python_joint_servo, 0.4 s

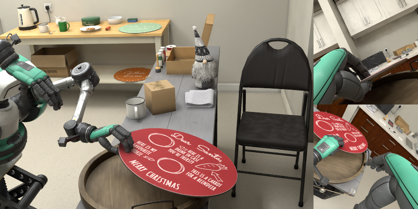R joints 162 58 -80 100 -78 111 -135, 435 -243 349, 0 0 -100, 100 0 0, 96, tips 15 -12 123, 21 106 124, 4 106 125, -13 107 122, -28 104 102. L joints 130 9 -108 100 11 -72 118, 646 -147 133, 75 -30 -59, -61 2 -79, 3, tips 15 -39 122, 18 -56 123, 5 -57 123, -12 -56 120, -27 -59 109. Torso joints 95. Camera 967 -1168 779, -18 89 -41, 98 17 -6
right.servo_j([2.823, 1.006, -1.390, 1.737, -1.356, 1.936, -2.358])
right.gripper.move(0.096)
right.move_thumb(0.015, -0.012, 0.123)
right.move_index(0.021, 0.106, 0.124)
right.move_middle(0.004, 0.106, 0.125)
right.move_ring(-0.013, 0.107, 0.122)
right.move_little(-0.028, 0.104, 0.102)
left.servo_j([2.266, 0.163, -1.880, 1.753, 0.194, -1.255, 2.053])
left.gripper.move(0.003)
left.move_thumb(0.015, -0.039, 0.122)
left.move_index(0.018, -0.056, 0.123)
left.move_middle(0.005, -0.057, 0.123)
left.move_ring(-0.012, -0.056, 0.120)
left.move_little(-0.027, -0.059, 0.109)
torso.move(0.095)

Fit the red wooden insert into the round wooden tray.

right.servo_j([2.823, 1.007, -1.390, 1.739, -1.355, 1.937, -2.357])
left.servo_j([2.280, 0.160, -1.846, 1.776, 0.213, -1.297, 2.049])
left.gripper.move(0.000)
left.move_thumb(0.019, -0.068, 0.108)
left.move_index(0.020, -0.037, 0.115)
left.move_middle(0.005, -0.050, 0.119)
left.move_ring(-0.012, -0.051, 0.118)
left.move_little(-0.027, -0.057, 0.109)
